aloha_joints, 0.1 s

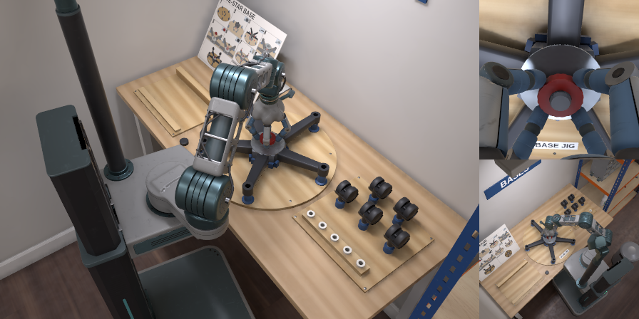R joints 73 -116 37 87 0 57 163, 432 139 86, -1 -1 -100, -51 -86 1, 50, tips 0 -34 157, 35 0 158, 0 35 158, -32 0 157. Torso joints 585. Base. Camera -83 -820 1130, 27 63 -73, 91 -41 -1
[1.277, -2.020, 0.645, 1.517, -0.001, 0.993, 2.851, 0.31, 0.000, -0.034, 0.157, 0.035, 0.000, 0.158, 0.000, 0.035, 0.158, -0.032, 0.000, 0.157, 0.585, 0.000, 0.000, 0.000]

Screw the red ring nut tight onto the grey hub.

[1.276, -2.018, 0.645, 1.516, -0.001, 0.992, 2.846, 0.36, 0.000, -0.039, 0.157, 0.040, 0.000, 0.158, 0.000, 0.039, 0.158, -0.037, 0.000, 0.157, 0.585, 0.000, 0.000, 0.000]
